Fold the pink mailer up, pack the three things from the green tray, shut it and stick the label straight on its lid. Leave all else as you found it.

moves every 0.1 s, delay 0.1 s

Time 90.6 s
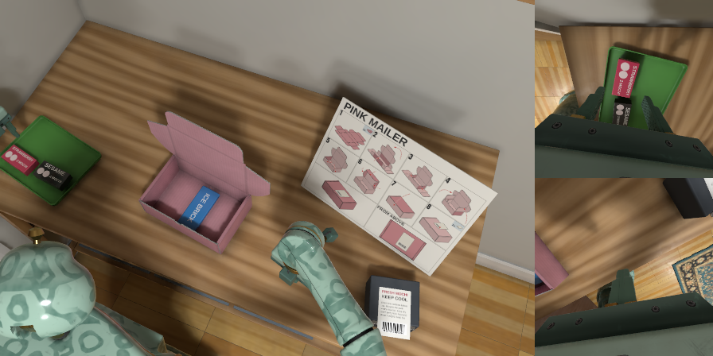C563 R516784331500600499578500437000e546730265 L320796424501600500555500584066e294739357

hold
hold
hold
L500507500500500500495
L500516500
L500529501
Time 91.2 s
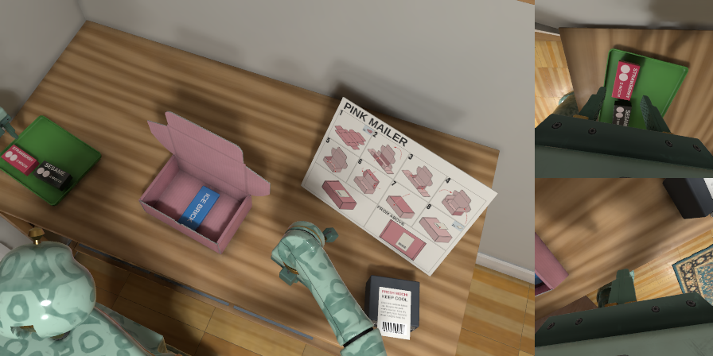C563 R516784331500600499578500437000e546730265 L320799424500600500555500584061e294739357

L500539501
L500539500
L500531500
L500521500e503499505
L500510500
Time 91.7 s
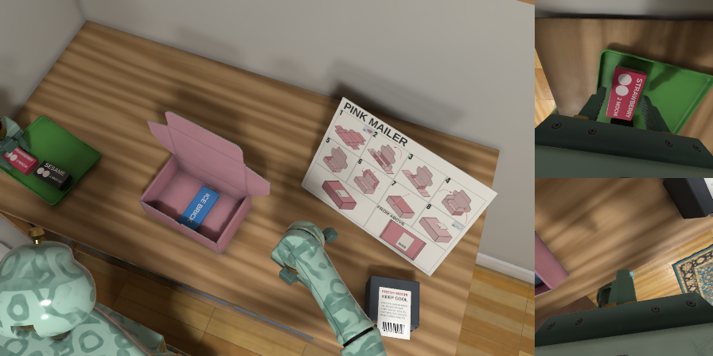C563 R516784331500600499578500437000e546730265 L320817425500600499555500584061e296741359

hold
L500500499
hold
L500500500500500500496
hold
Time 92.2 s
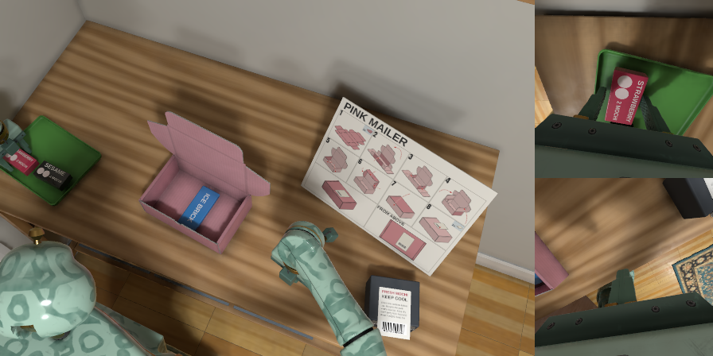C563 R516784331500600499578500437000e546730265 L320818425500600500555500584059e296741360

L500499500500500500496
hold
L500499499500500500496
hold
L500500500500500500496
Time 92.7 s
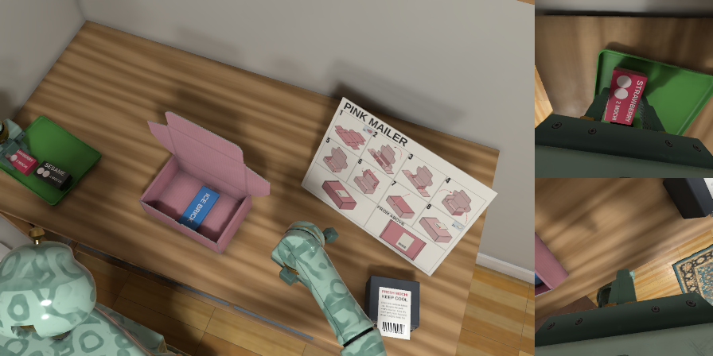C563 R516784331500600499578500437000e546730265 L320818425500600500555500584050e296741360

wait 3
L500492499
L503481498500501500500
L510466496500503500500
L519457493500506500500
L531459489500509500500
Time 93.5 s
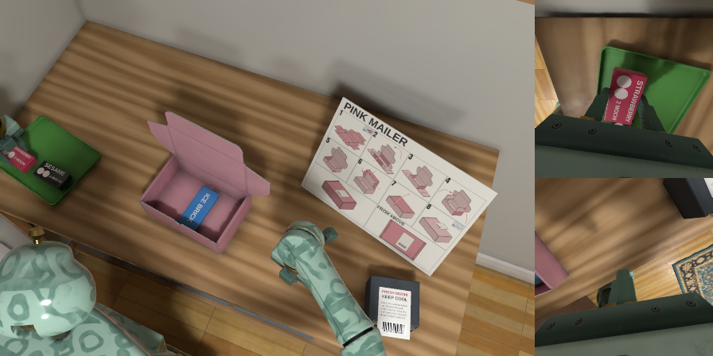C563 R516784331500600499578500437000e546730265 L322811424500600500557500583050e295740358

L541467487499512500500
L551478484499515500500
L556488481499517500500
L558493480499518500500e517487519
L558493480499518500500e523484522
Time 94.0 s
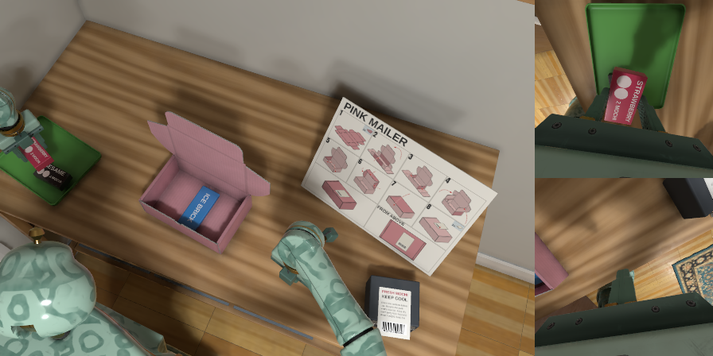C563 R516784331500600499578500437000e546730265 L345796417500600500574500567050e298736362

L559493480500517500500e527484523
L559493480500517499500
L559494480499517499500
L559494480499518499500
L559494480500518499500
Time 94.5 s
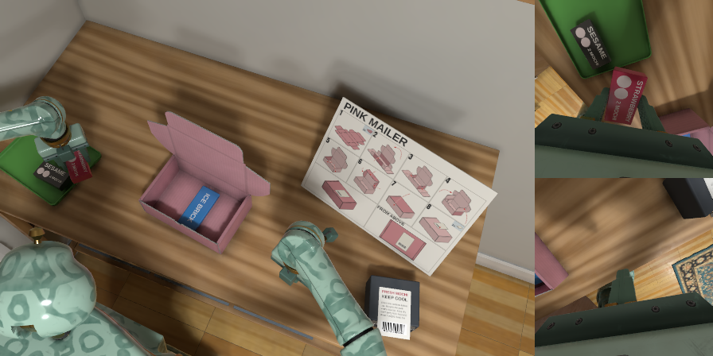C563 R516784331500600499578500437000e546730265 L377792408499600500592501540050e314728375

L559495480500517499500
L559498480500517499500
L559500480500518500500
L560501481500518499500
L560502480500518499500
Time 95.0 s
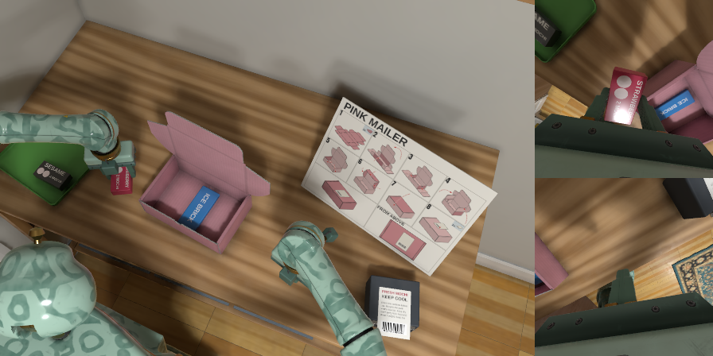C563 R516784331500600499578500437000e546730265 L409791398499600500600501508050e339723386

L559502480500518499500
L559502481500517499500
L560503480500518499500
L559502480500518499500
L557502481500517499500
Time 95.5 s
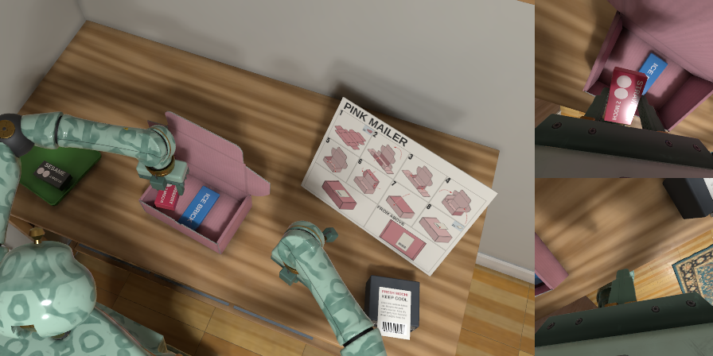C563 R516784331500600499578500437000e546730265 L441792389499600500597501475050e370724387

L553502482500516499500
L540502486500512499500
L526501491500507499500
L512500496
L504500498500501499500
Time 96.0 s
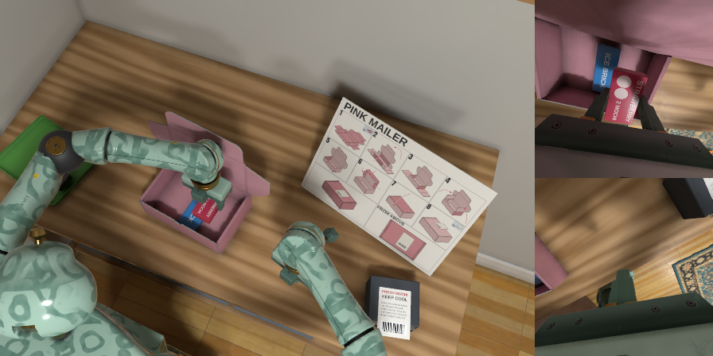C563 R516784331500600499578500437000e546730265 L465793381499600499588501453050e394729381

hold
hold
L499499500
hold
hold
hold
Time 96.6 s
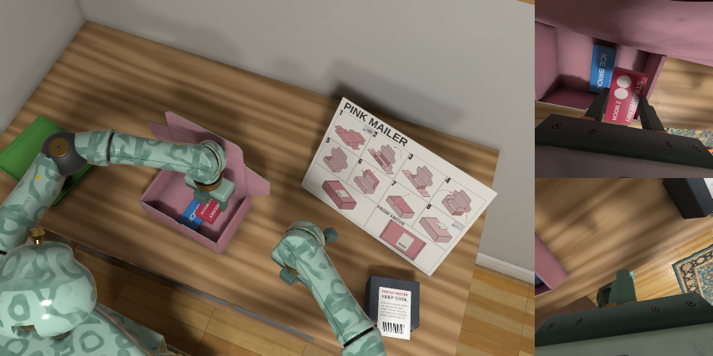C563 R516784331500600499578500437000e546730265 L466793381500600499588500452050e394730380

L500507500
L500518500
L500533500
L500544500
L499544500
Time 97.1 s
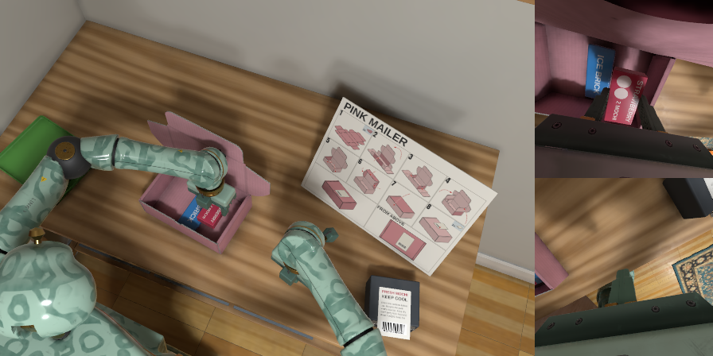C563 R516784331500600499578500437000e546730265 L466804381499600499588500452050e395734381

L500535500
L500522500
L499512499501500499510
L499504500501501500508
L499500499500500500500
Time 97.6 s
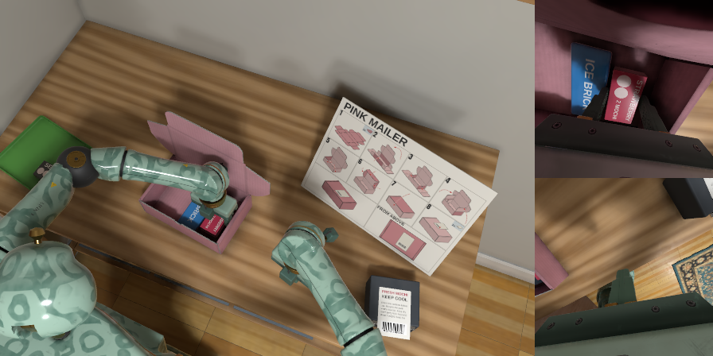C563 R516784331500600499578500437000e546730265 L466818381500600500587500451059e396745380

L500499499
hold
hold
L500491500
L499480500
L498464500
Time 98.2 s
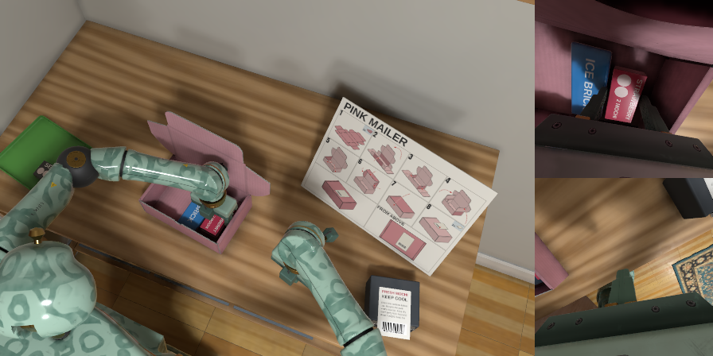C563 R516784331500600499578500437000e546730265 L466817381500600500587500452058e396744381

L494453501500498500508
L480457505500493500500
L465469509500487501500
L451482514499482501500
L442490516499478501500
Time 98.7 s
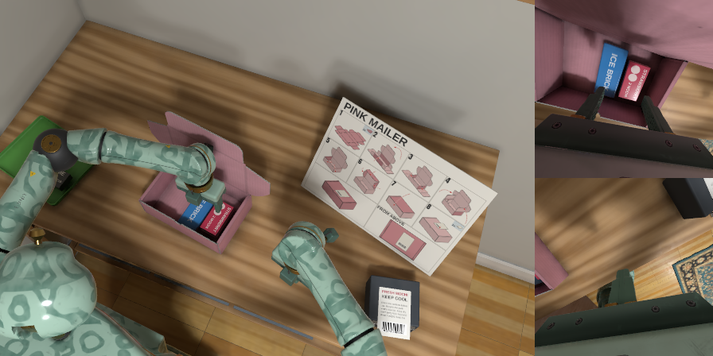C563 R516784331499600499578500437000e546730265 L458797383500600501592500461066e386730384

L438493517500476500500
L438494516500476501500
L438494516499476501500
L438494517499476501500
L438496517499476501500
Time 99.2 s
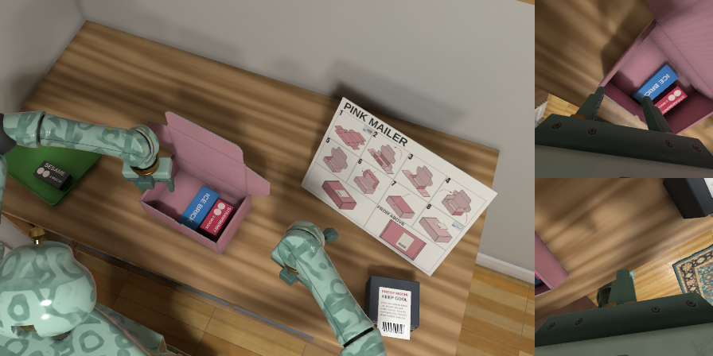C563 R516784331499600499578500437000e546730265 L426793392501600500600499503066e355723388

L438498516500476501500
L437501516500476501500
L438504516499477501500
L439505517499477501500
L438506517500476501500
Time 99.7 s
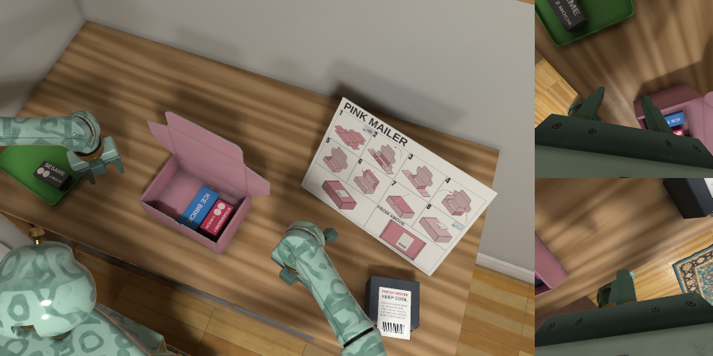C563 R516784331499600499578500437000e546730265 L392792400501600500589499545066e324723380

L437506517500475501500
L439506517500476501500
L440506517500477501500
L445505515500479501500
L457504511500484501500
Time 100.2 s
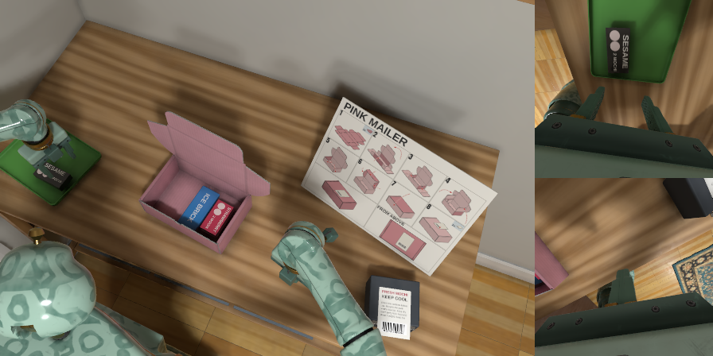C563 R516784331500600499578500437000e546730265 L360795409501600500561499579066e302732365

L472503507500490501500
L487502504500495501500
L496501501
hold
hold
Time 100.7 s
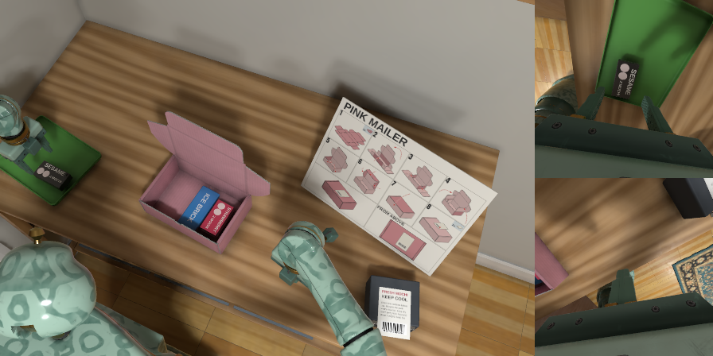C563 R516784331500600499578500437000e546730265 L347797412501600500547500588066e296736360

hold
L499507500
L500516500
L500529500
L500538500
L500538499
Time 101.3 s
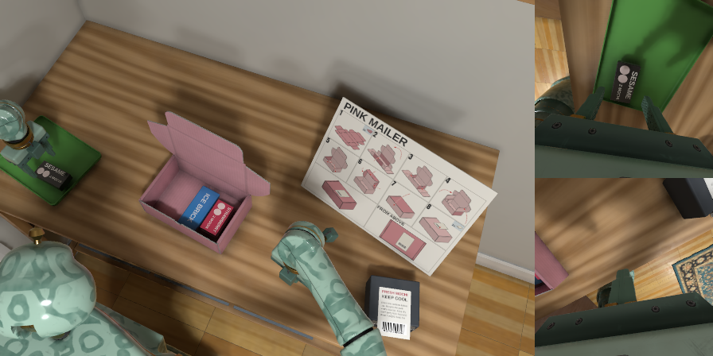C563 R516784331500600499578500437000e546730265 L346804412500600499547500589066e297737361

L500532499
L500521499501499500500
L500510500
hold
hold
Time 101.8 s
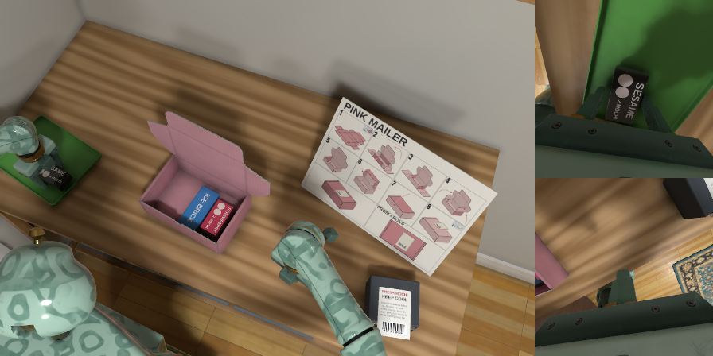C563 R516784331500600499578500437000e546730265 L346818412500600500546500589066e299739363

L499499499500500500496
hold
L500500500500500500496
hold
L500499500500500500496
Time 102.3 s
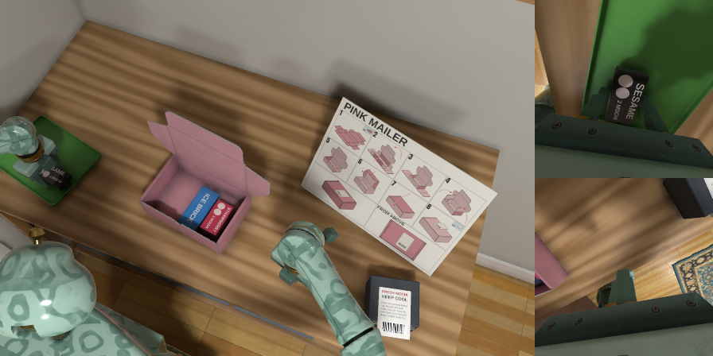C563 R516784331500600499578500437000e546730265 L346819412500600500546500589058e299739363

L500499499
L500499499500500500496
hold
L500500500500500500496
hold
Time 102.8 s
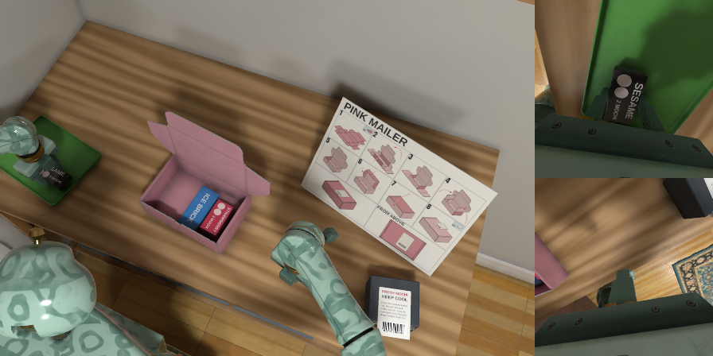C563 R516784331500600499578500437000e546730265 L346818412500600500546500589050e299739363

L500500500500500500496
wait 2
L500492499500501500500
L502481499
L507466498500504500500
L514456497500507500500
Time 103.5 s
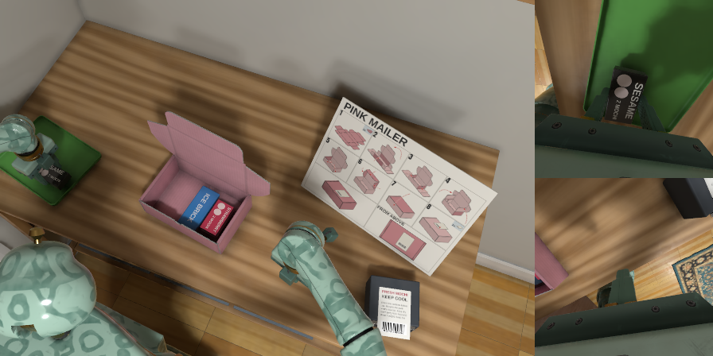C563 R516784331500600499578500437000e546730265 L347815412500600500547500588050e298739362

L526458495500513500500
L537466493500519500500
L547477491500524500500
L554485489499527500500
L558489488499529500500
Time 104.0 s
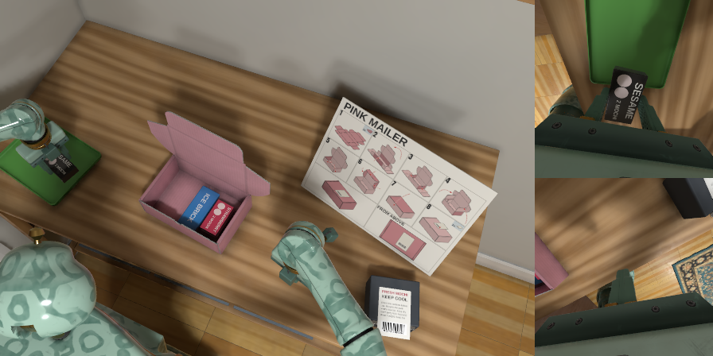C563 R516784331500600499578500437000e546730265 L363796410500600500570500572050e304732368

L557490489500528499500
L558491489500529499500
L558493488500529499500
L558497488500529499500
L558500489500529499500
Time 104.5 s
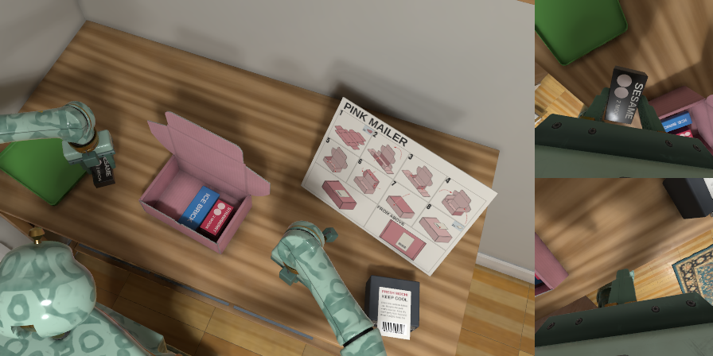C563 R516784331500600499578500437000e546730265 L395791404499600500597501525050e327726382

L558502489500529499500
L559503489500529499500
L557504489501529499500
L552503490501526499500
L539502493500519499500
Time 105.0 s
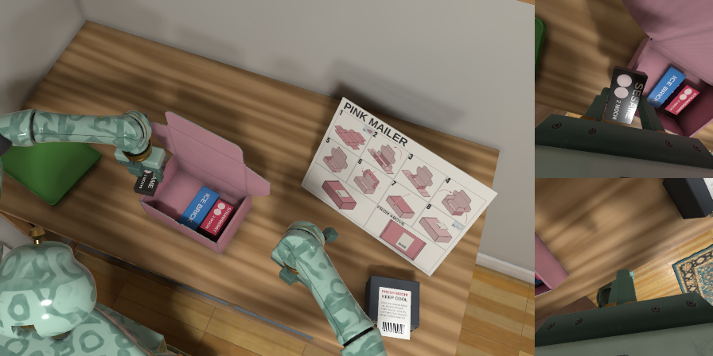C563 R516784331500600499578500437000e546730265 L426792399499600499596501471050e356728389

L525501496500513499500
L511500499
L503500500
hold
hold
